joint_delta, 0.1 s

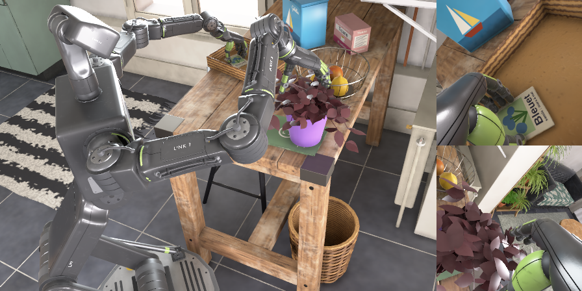R joints 103 22 -74 80 68 -92 54, 584 -78 273, 0 0 -100, 100 0 0, 96, tips 15 -12 123, 21 106 124, 4 106 125, -13 107 122, -28 104 102. L joints 82 65 -89 58 83 -46 11, 587 564 25, 0 1 -100, -97 -25 0, 51, tips 14 -14 125, 21 -79 126, 4 -82 125, -12 -76 121, -28 -78 110. Torso joints 409. Camera 139 -994 949, 15 74 -66, 95 -28 -10

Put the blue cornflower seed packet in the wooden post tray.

R500497499496500501499500 L495499499497501504498484t501493499i500505499m500504500r500501500l500502500
